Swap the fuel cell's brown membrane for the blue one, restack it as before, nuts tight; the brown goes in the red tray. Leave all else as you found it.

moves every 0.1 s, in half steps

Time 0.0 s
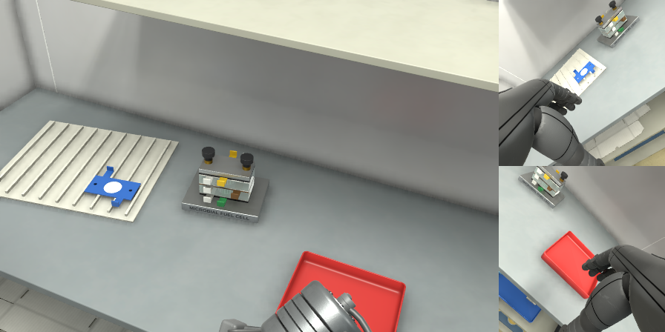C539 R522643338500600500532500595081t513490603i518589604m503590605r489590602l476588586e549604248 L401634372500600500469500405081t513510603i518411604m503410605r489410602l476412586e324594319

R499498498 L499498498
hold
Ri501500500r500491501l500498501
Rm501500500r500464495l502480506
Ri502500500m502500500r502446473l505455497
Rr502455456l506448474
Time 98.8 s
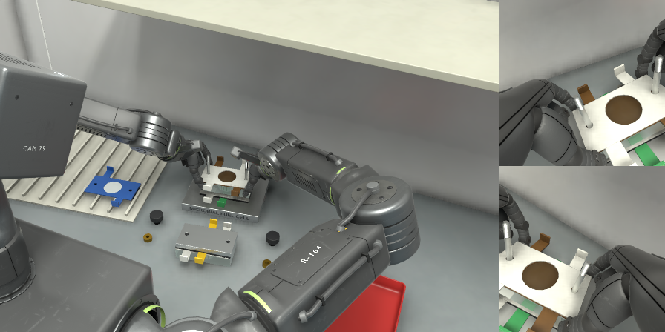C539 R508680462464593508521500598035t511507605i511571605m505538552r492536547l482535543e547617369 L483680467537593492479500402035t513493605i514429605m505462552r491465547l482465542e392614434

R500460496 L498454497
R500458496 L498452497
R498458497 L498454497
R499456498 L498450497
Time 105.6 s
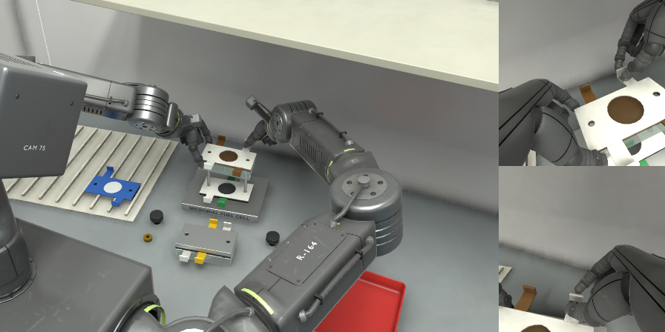C539 R507662475441579518537507593005t513527605i513552606m505537562r492534556l482533550e543617372 L483666467536593492479500402035t514493605i513429605m505462552r491464547l482465542e390606432

Rt500506500i501494500
Rt500505500i501494500
Rt500505500i501494500
Rt500502499i500497499
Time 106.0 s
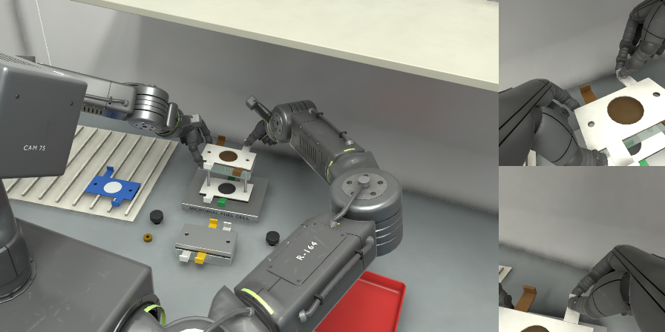C539 R507662475441579518537507593000t513533605i514546606m505537562r492534556l482533550e543617372 L483666467536593492479500402035t514493605i513429605m505462552r491464547l482465542e390606432

Rt501506497i501493497m500500499r500500499l500500499
Rt501511495i502489495m500500497r500500497l501500498
R500494496498500504500
R500488496493500511500m500500497l501500498
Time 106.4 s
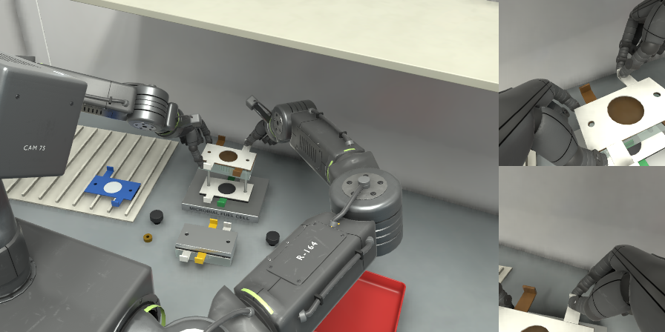C539 R507662475441579518537507593000t513534604i514544605m505537560r492534553l483533549e543617372 L483666467536593492479500402035t514493605i513429605m505462552r491464547l482465542e390606432

R507482496489500513500i501491497m500500497r500500498l500500498
R520478498r500500498l500500498
R537476497494500501500
R559478494496500498500t502510497i502490496m500500497r500500498l500500498e502498496
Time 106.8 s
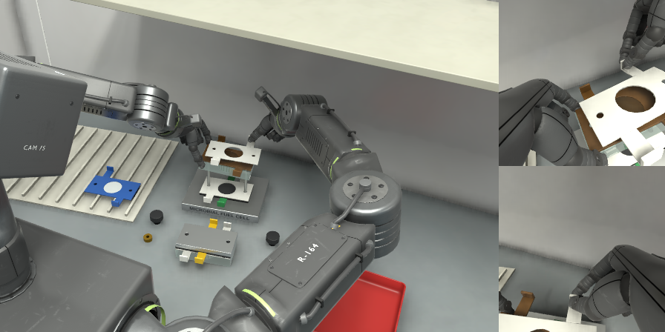C539 R510659475437576514536514592000t512534604i514545606m505537557r492534551l482533547e543618373 L483666467537593492479500402035t514493605i513429605m505462552r491464547l482465542e390606432

R578482487497500495500
R595486480r499500498l500500498
R605494474501502497500m500500498r499500498l500501498
R612504470502506499500
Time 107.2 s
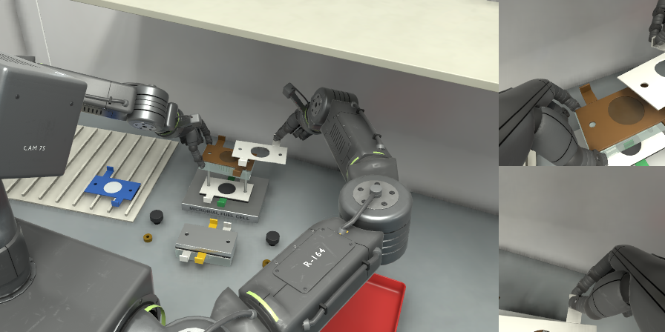C539 R525656473438578513537514592000t512534604i514544605m505537555r492534549l482533544e546619370 L483666467537593492479500402035t514493605i513429605m505462552r491464547l482465542e390606432

R612518470500512500500
R612534470500522500500m500501499r500501499l500501499e524520477
R610550471500530500500e523522473
R610564471500536500500e522524474
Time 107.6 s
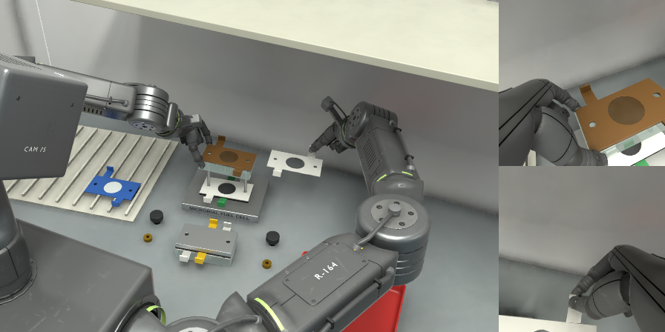C539 R544661469440577519546514588000t512534604i514544605m505538553r491534548l482534543e551622364 L483666467537593492479500402035t514493605i513429605m505462552r491464547l482465542e390606432

R609572472500540500500
R605572474500540500500t503510496i501491496r500501499
R593574477499536498500
R572576481501530497500
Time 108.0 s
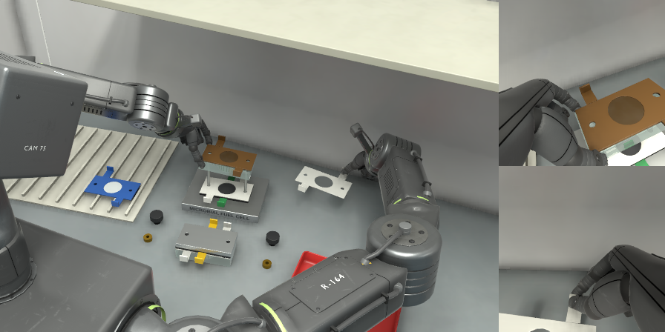C539 R562674465445577532564515575000t513534604i514545605m505538553r492535547l482535543e554627360 L483666467536593492479500402035t514493605i513429605m505462552r491464547l482465542e390606432

R548574486501520497500
R523566491
R509548495500506500500
R500526496
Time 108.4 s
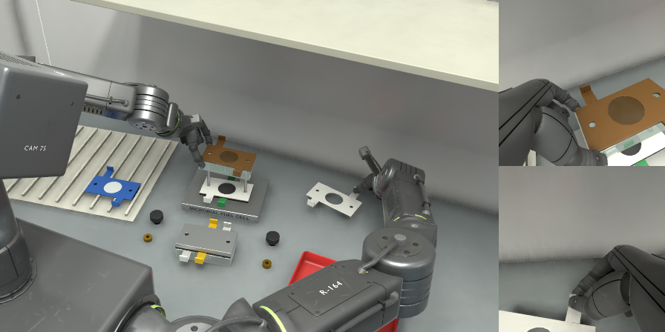C539 R569686464449578537571514569000t513534604i514545605m505538553r492535547l482535543e554633360 L483666467536593492479500402035t514493605i513429605m505462552r491464547l482465542e390606432

hold
hold
hold
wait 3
R496494498
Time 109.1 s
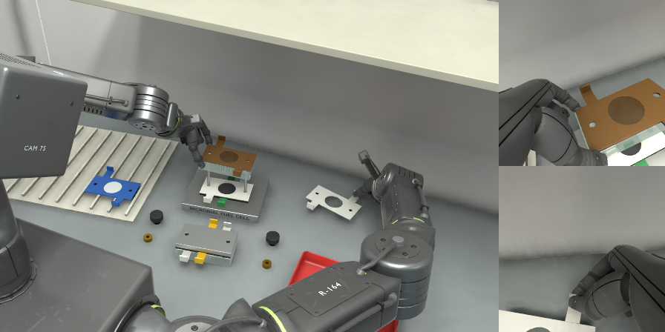C539 R569687464449577537571514569000t513534604i514545605m505538553r492535547l482535543e553634360 L483666467536593492479500402035t514493605i513429605m505462552r491464547l482465542e390606432

hold
hold
R495496496
hold
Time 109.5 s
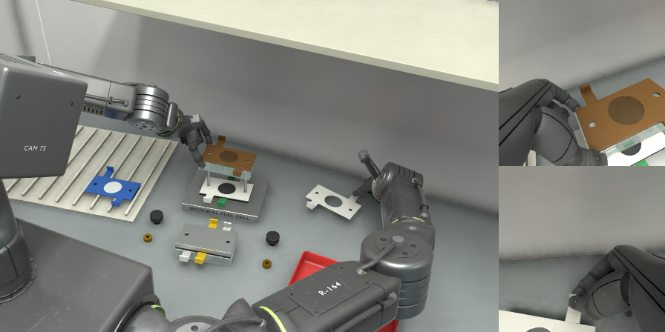C539 R569687464449577537571514569000t513534604i514545605m505538553r492535547l482535543e553634360 L483666467536593492479500402035t514493605i513429605m505462552r491464547l482465542e390606432

hold
hold
R499506498501500497500
R497514499500502493500
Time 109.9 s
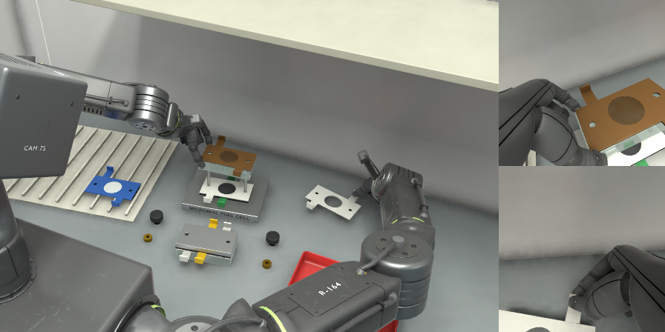C539 R569688464449578537572514569000t513534604i514545605m505538553r492535547l482535543e554634360 L483666467536593492479500402035t514493605i513429605m505462552r491464547l482465542e390606432

R497520499502504492500
R496520500502504492500
R497514499
R496506498500502496500
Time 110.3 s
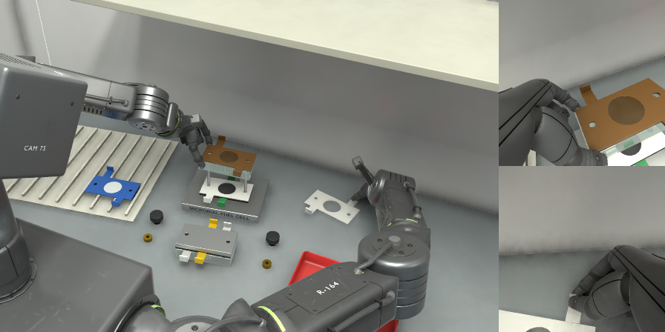C539 R569691465453579539573510567000t513534604i514545605m505538553r492535547l482535543e553635361 L483666467536593492479500402035t514493605i513429605m505462552r491464547l482465542e390606432

R498500497501502497500e496496505
Re497498506
hold
hold
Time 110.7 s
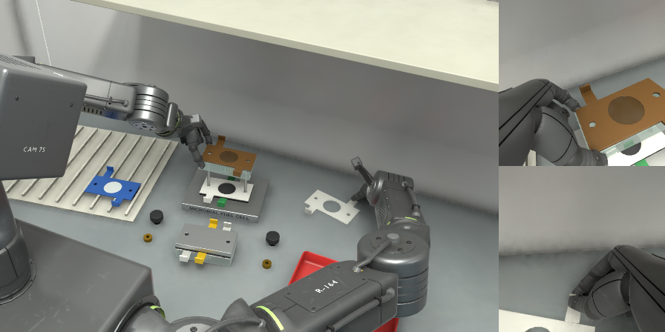C539 R569691465454580539574509567000t513534604i514545605m505538553r492535547l482535543e553634361 L483666467536593492479500402035t514493605i513429605m505462552r491464547l482465542e390606432

hold
Rt501505499i501496499
Rt500501500i500500501
Rt500499500i500501500
R498498497t500498499i500501499
R500484493t500497500i500501499
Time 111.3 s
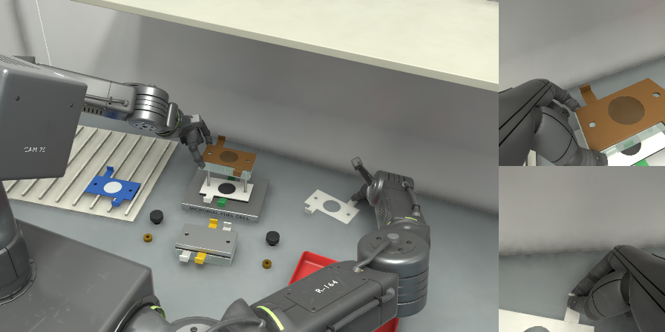C539 R569691465454580539574509567000t514532604i514546606m505538553r492535547l482535543e553634361 L483666467536593492479500402035t514493605i513429605m505462552r491464547l482465542e390606432

R501468490t500497500i500503499
R489448485t500495500i499507499m500499503r500500502l500500502
R472436484t499496500i499506500m500498504r500499503l500499503
R445426481i499504500m500499506r500499506l500498505e517430477 Le503502501
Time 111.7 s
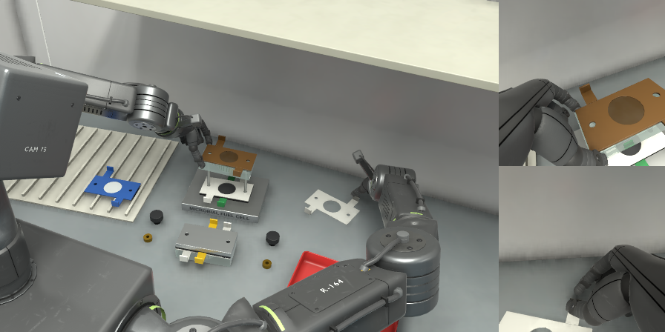C539 R568685463454580539574509567003t513528604i513551605m506537555r492535549l482534544e555629358 L483666467536593492479500402035t514493605i513429605m505462552r491464547l482465542e390606432

R421420479m500500505
R404414477l500500503
R396412477m500501503r500500502l501500501
R392412477499496498500m500500502r500500502l501500501
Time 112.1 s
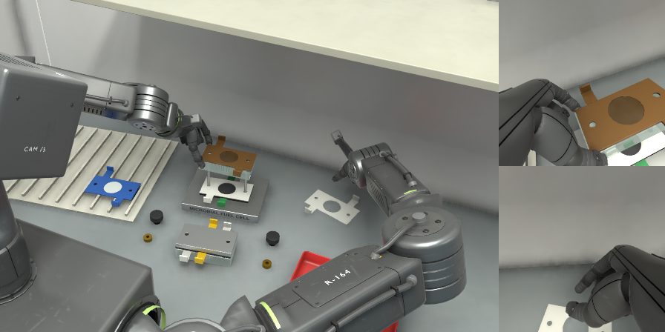C539 R554671460455580540574509566005t513527604i513552605m506537560r492534553l482533548e558615353 L483666467536593492479500402035t514493605i513429605m505462552r491464547l482465542e390606432

R388418474500492496500l501500501
R384428475499486491500m500500501l500500501e490446494
R380440472499480487500r500500501l500500501
R376456472498472480500
